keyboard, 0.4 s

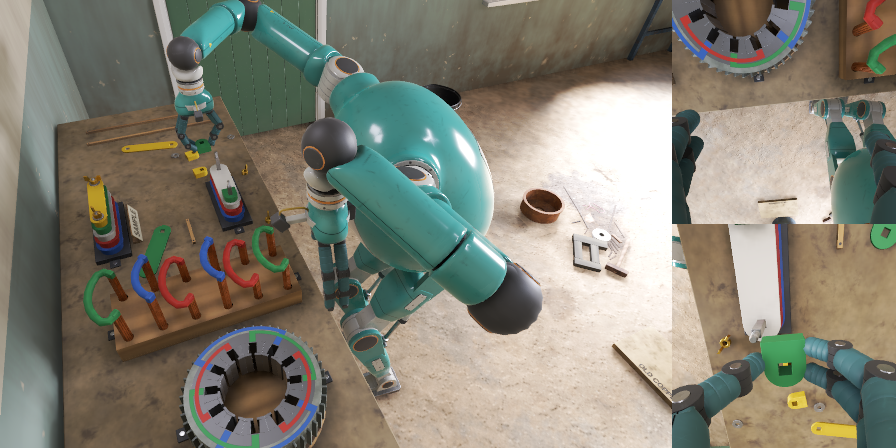R -323 685 990, 0 100 -1, -91 0 -41, 28, tips 0 -23 145, 12 23 147, -12 22 146. L 2 575 491, 0 100 0, -25 0 97, 126, tips 0 75 145, 12 -74 147, -12 -74 147. Base. Camera 846, 2 70 71, 100 -3 0

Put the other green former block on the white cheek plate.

R> d8 s1 x15
